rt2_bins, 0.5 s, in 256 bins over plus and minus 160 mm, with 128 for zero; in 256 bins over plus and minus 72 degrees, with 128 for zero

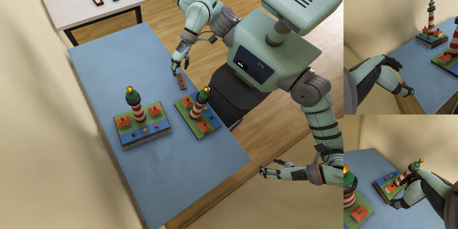R 437 -161 310, 0 18 -98, 100 -3 0, 29, tips 12 10 104, 12 68 105, 5 37 62. L 412 333 221, -13 -41 -90, -96 30 0, 59, tips 12 -4 104, 18 -76 105, 4 -75 105. Base. Camera 749 113 819, -29 -27 -92, -76 65 5

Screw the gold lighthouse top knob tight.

0 143 64 74 141 128 148 141 129 125 128 128 131 128 128 128 128 128 128 128 128 128 128 66 128 128 128 128 128 128 128 128 128 128 128 128
